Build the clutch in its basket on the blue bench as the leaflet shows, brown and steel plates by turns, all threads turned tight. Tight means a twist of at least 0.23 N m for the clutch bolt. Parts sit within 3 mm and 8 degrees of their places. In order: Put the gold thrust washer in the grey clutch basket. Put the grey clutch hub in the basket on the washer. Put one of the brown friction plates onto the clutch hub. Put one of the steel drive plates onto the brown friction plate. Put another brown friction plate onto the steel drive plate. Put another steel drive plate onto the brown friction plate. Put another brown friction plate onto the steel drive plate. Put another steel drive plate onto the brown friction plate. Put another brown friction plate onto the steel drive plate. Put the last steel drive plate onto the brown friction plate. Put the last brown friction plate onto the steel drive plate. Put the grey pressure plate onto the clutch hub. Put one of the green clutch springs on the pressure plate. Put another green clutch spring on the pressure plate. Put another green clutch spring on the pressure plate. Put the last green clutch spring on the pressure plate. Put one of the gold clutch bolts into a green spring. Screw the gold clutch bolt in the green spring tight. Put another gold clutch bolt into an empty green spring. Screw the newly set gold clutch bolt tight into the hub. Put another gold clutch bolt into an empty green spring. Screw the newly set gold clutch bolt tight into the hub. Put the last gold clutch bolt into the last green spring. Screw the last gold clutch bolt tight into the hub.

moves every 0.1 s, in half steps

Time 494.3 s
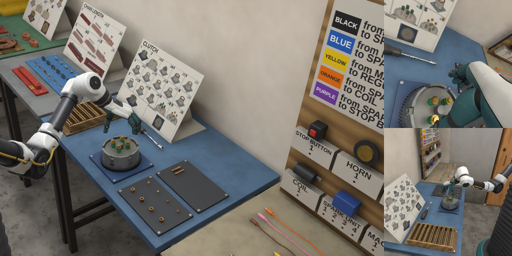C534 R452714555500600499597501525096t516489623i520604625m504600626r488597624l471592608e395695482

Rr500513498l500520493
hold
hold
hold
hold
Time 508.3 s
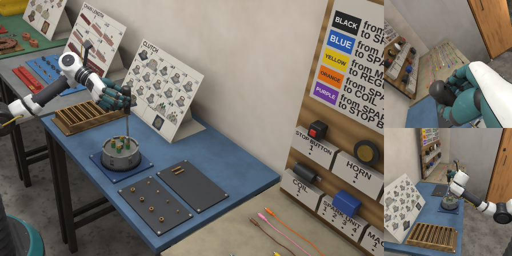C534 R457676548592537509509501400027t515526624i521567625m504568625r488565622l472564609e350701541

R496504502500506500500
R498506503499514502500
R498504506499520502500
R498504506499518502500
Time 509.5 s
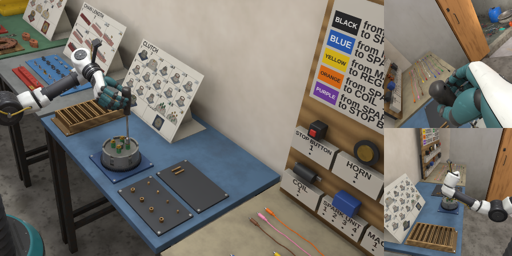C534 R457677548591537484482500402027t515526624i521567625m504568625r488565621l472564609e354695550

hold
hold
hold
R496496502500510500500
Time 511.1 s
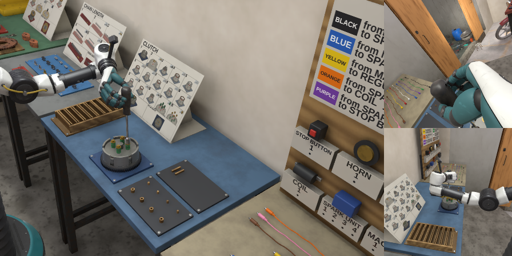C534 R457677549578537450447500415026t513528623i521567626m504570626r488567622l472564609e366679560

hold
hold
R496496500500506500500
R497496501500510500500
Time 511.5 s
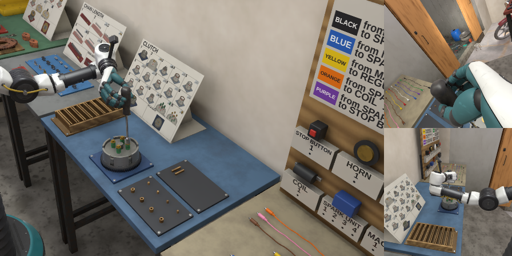C534 R457677549578537449445500416026t513528623i522567626m504570626r488567622l472564609e366678560

Rt505527491
hold
hold
R494496498501494498500
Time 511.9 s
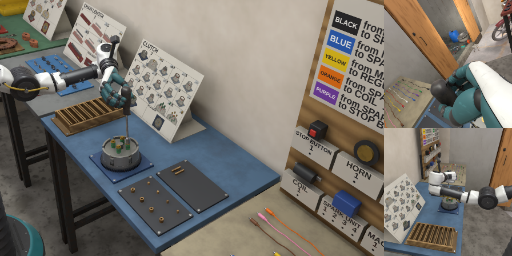C534 R457677549577538448444500417026t513528623i522567626m504570626r488567622l472564609e367677560

R494496498501488498500
R494494498500486500500
R496492500500486500500
R496490500500488500500
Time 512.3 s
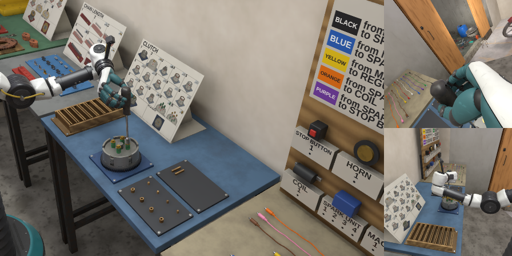C534 R457677549582538458454500411026t514527624i521567626m504569626r488566622l472564609e364683558

R496490500501490498500t505528490
R496488500499490497500
R496490500498488499500
R497492498500488500500
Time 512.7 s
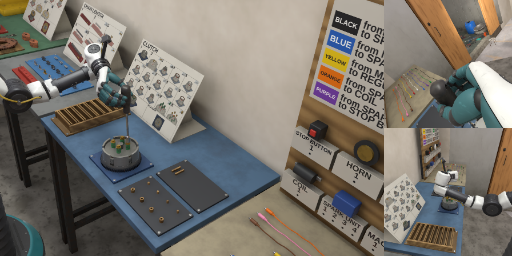C534 R457676548586537464462500408026t516527624i521567626m504568626r488565622l472564609e361686556

R497494498501488498500
R496494500501488498500
R496494500500490500500
R496494500500494500500
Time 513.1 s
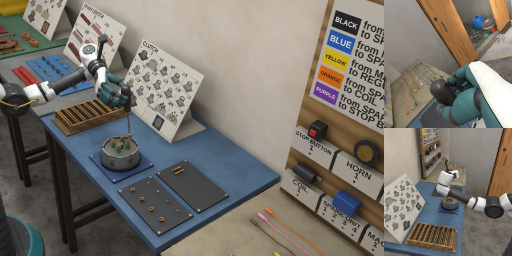C534 R457675548588538471469500405026t517527624i521567626m504567626r488564621l472564609e359690554

hold
hold
hold
R494492501500492500500t501528490
R490488501500484500500
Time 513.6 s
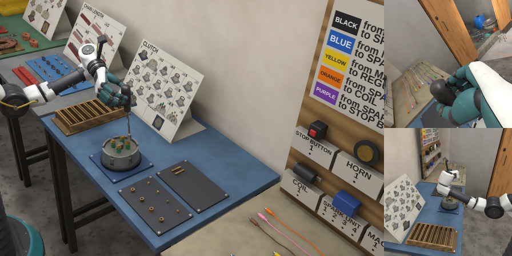C534 R457675549589538474471500404026t517527624i521567626m504567626r488564621l472564609e358691554

R484490499500474500500
R479492496501468498500
R476496497501464498500t500528490
R478496498498464499500
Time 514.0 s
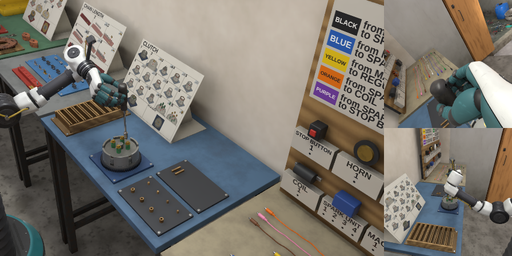C534 R454674549593537494493501400026t517527624i521567626m504567626r488564621l472564609e351698548

R478496498498464499500
R479496499498464499500
R479496499500464500500
R479496496500464500500
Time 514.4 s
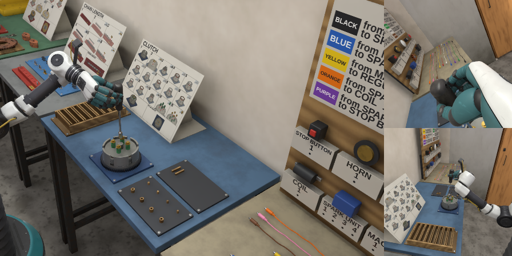C534 R450674549591537518520500402026t516527624i521567626m504568626r488564621l472564609e344705539

R479496496498464499500
R481496497498464499500
R481496497500464500500t499528490
R479494499500464500500
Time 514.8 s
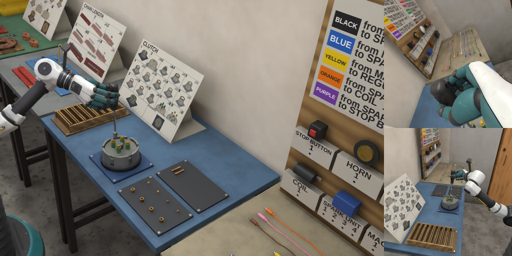C534 R446674549583537542545500411026t516527624i521567625m504568626r488564621l472564609e340708525

R484494499500470500500
R488496500500478500500
R492496502
hold
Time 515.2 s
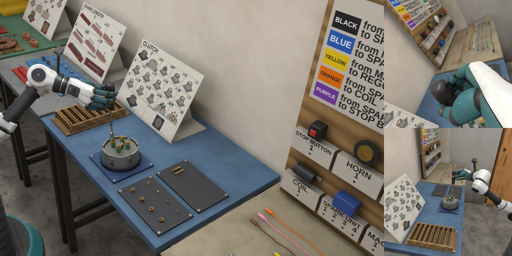C534 R443674549575537555559500419026t515527624i521566625m504568626r488565621l472564609e339708513

R498496503500500500500
hold
hold
R499500502497498498500
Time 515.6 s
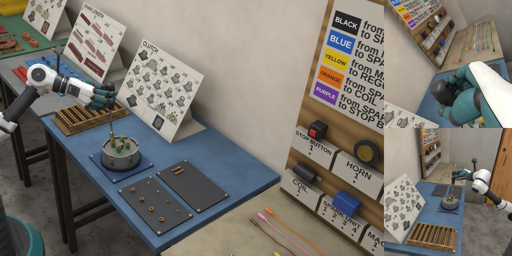C534 R444674549575537555559500419026t515527624i521566625m504568626r488565621l472564609e339708513

R501502503494496498500
R500502504492496497500
R500500504492498497500
R500500504
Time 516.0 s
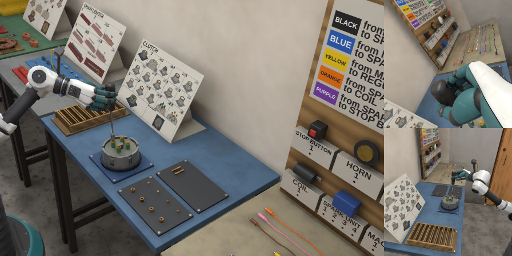C534 R444675550574539555561495421026t515527624i521566625m504568626r488565621l472564609e338708513

hold
hold
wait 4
R498496503
hold
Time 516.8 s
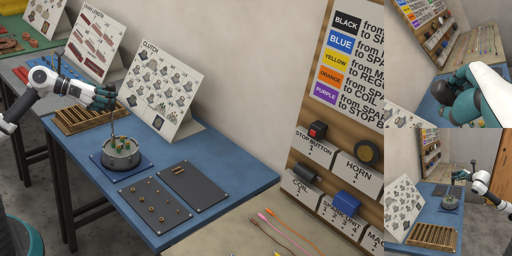C534 R444675550574539554561494421026t515527624i521566625m504568626r488565621l472564609e338708513

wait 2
R497496501
R497498501
R497500501
R497502501
R496504502
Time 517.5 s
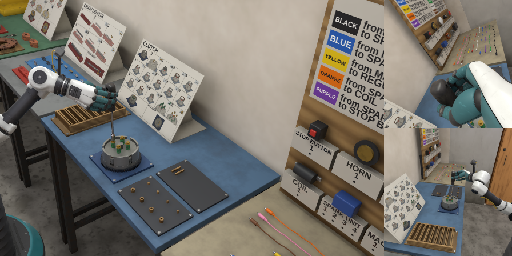C534 R444676550574539554561494421026t515527624i521566625m504568626r488565621l472564609e338708513

R496504502500502500500
R496506502500508500500
R499506502500516500500
R500506504500520500500
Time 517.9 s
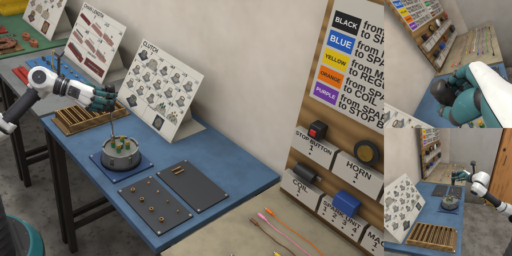C534 R444676550578538550556494418026t516527624i521566625m504568626r488564621l472564609e337709517

R500506504501518503500
R500506504501512503500t498528490m501490496
hold
hold
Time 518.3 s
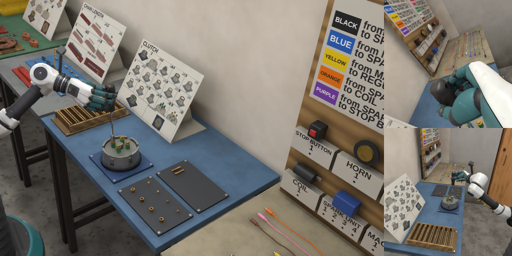C534 R444676550582538543549494413026t516527624i521566625m505567625r488564621l472564609e336710523

hold
R501504503499508502500
R500504504499516502500
R500506507499518502500
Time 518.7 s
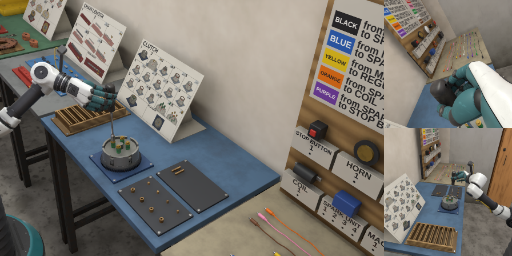C534 R444676550584538539544494410026t516527624i521566625m505567625r488564621l472564609e336710527

R498504506499518502500
hold
hold
R500504500502502501500
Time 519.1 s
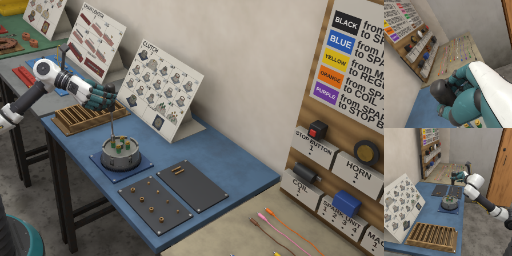C534 R444676550587538532537494407026t516527624i521566625m505567625r488564621l472564609e336709532

hold
hold
R500504504499508502500
R500504504499516502500
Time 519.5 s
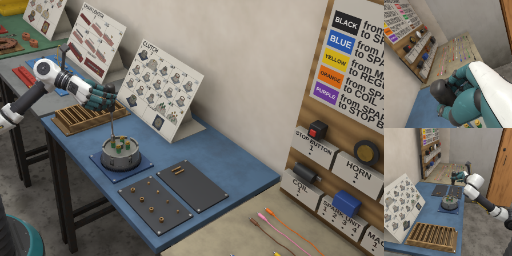C534 R444677550587538530534495406026t516527624i521566625m505567625r488564621l472564609e336709533

R498504506499518502500
R498504506499518502500
R498502503500512500500
hold
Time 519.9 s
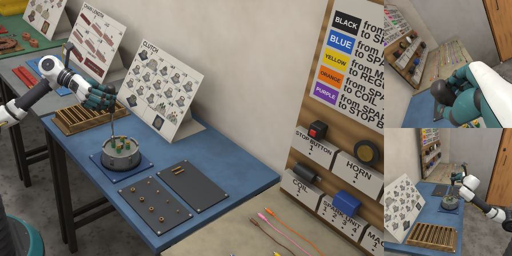C534 R444677550590539519523495403026t515526624i521566625m505568625r488565621l472564609e337708539

hold
hold
hold
R498496503500510500500
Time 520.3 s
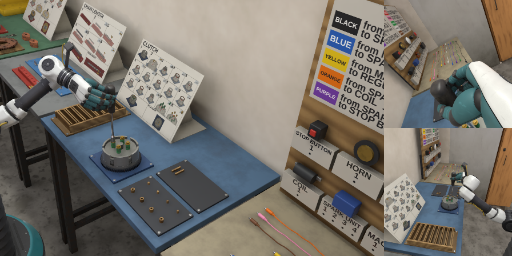C534 R444677550590539519523495403026t515526624i521566625m505567625r488565621l472564609e337708539

R498496503500522500500
R498496506500528500500
R498498506500528500500
R497496505500526500500
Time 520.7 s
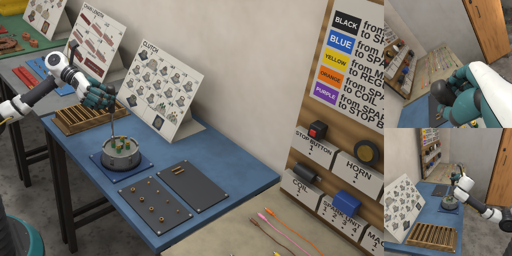C534 R444677550592539503506495400026t515527624i521566625m505568626r488565622l472564609e340705546

R498496503500526500500
hold
R497498501
R496498500497502501500t501526491m500489495
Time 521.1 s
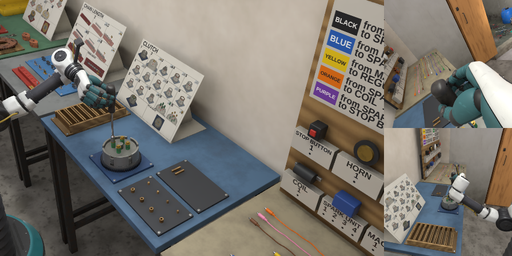C534 R444677550592539494495495400025t514527624i521566626m505568626r488566622l472564609e342703549

hold
hold
R497496501500512500500
R498496503500520500500
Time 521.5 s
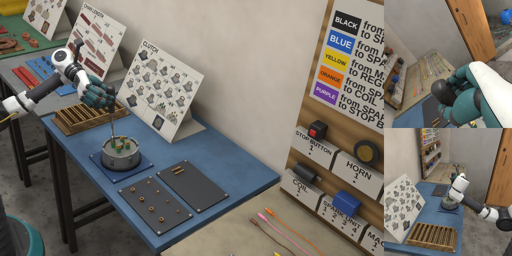C534 R444677550592539491492495400025t514527624i521567626m505569626r488566622l472564609e343703550

R498496503500516500500
hold
R496496500498504499500t502526492m500488495r500492497
hold
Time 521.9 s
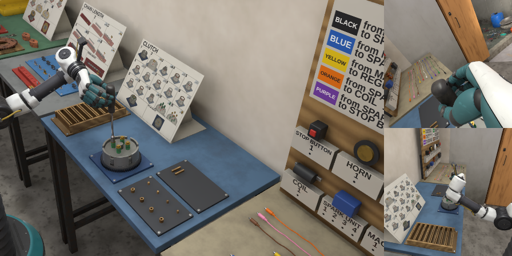C534 R444677550591539485486495401025t513528623i521567626m505569626r488566622l472564609e344701551

hold
R498496499500494500500
R497496498500488500500
R497494498500486500500t503526491r501493498
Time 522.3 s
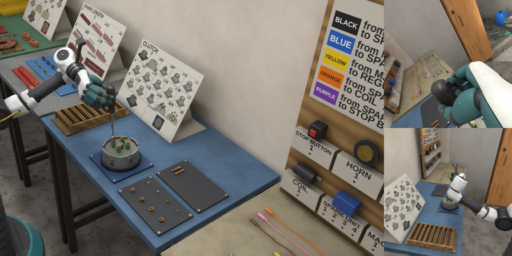C534 R444677550592539490491495401025t514527624i521566625m504568626r487565621l472564609e343702550

R497492498499486502500
R496492500498488499500
R496490500498490499500
R496490500498490499500
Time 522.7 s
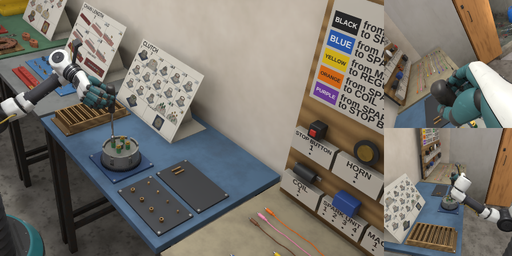C534 R444677550592539498501495400025t515526624i521566625m504567625r488564621l472564609e341704547

R496490500501488498500
R496494500500488500500
R497492501500488500500t502528490m500490496
R498492499500488500500
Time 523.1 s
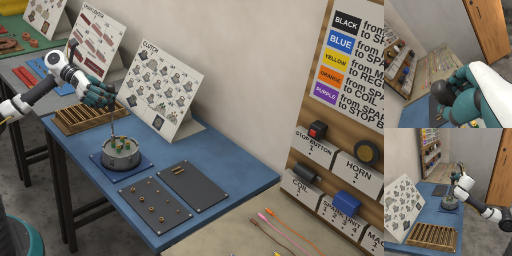C534 R444676550592539507510495401025t515526624i521566625m504567625r488564621l472564609e339706545

R497494498500490500500
R496494500500494500500
R496496502
hold
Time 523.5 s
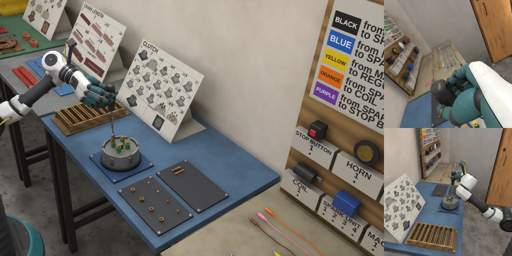C534 R444676550591539511514495401025t515526624i521566625m504567625r488564621l472564609e339706543

hold
R498492496498492499500
R500488493498482499500
R504490486500472500500
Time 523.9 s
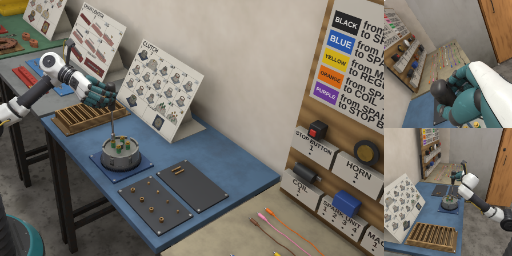C534 R445675550590539519523494403025t515526624i521566625m504567625r488564621l472564609e339707540

R506494483500464500500
R506496483500460500500
R508496484500462500500
R507494485501462498500
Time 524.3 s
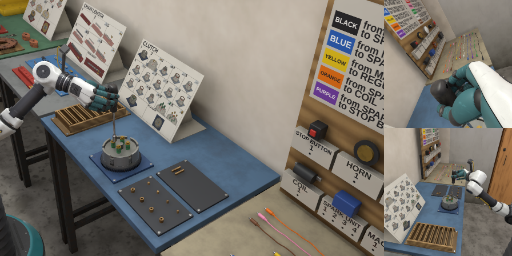C534 R447675547582539543549495413025t516526624i521566625m504567625r488564621l472564609e340708522

R509494486501460498500t500528490
R510496485500460500500
R510496485500462500500
R510496485498462499500
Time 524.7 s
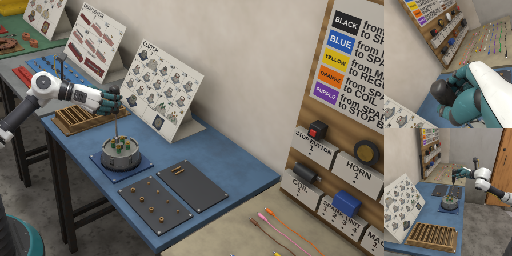C534 R449675544566538565571494430025t515526624i521566625m504567625r488564621l472564609e343700493

R509496486500462500500
R508496488500468500500
R507494493500476500500
hold
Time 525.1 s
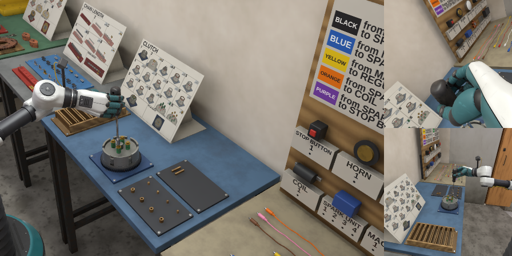C534 R450674542551538577584494447025t515526624i521566625m504567625r488564621l472564609e346680468

R501496503499496502500
hold
hold
hold
hold
